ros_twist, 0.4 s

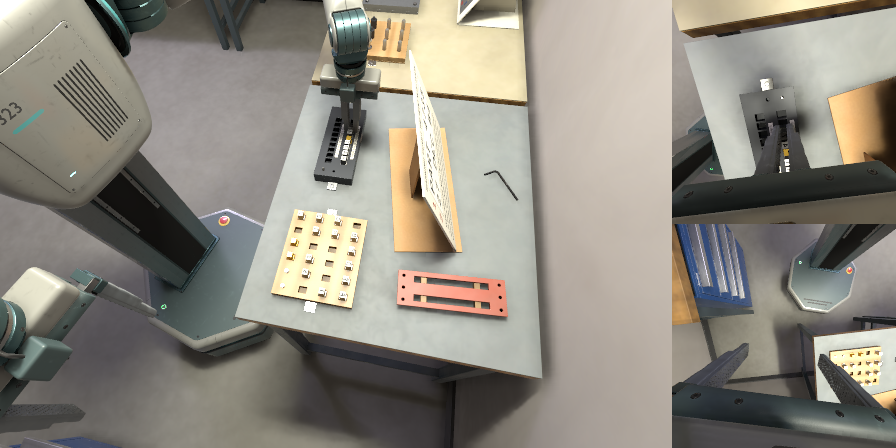R 393 -260 1074, 0 0 -100, 0 100 0, 128. L 421 408 846, 0 0 -100, 97 26 0, 12. Base. Camera 701 -162 1540, -24 38 -89, 89 44 -5

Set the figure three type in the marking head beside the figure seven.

right_twist: {linear: {x: 0.000, y: 0.000, z: 0.000}, angular: {x: 0.00, y: 0.00, z: 0.00}}
right_gripper: {position: 0.128}
left_twist: {linear: {x: 0.000, y: -0.001, z: 0.032}, angular: {x: 0.00, y: 0.00, z: 0.00}}
left_gripper: {position: 0.022}
cmd_vel: {linear: {x: 0.000, y: 0.000}, angular: {z: 0.000}}
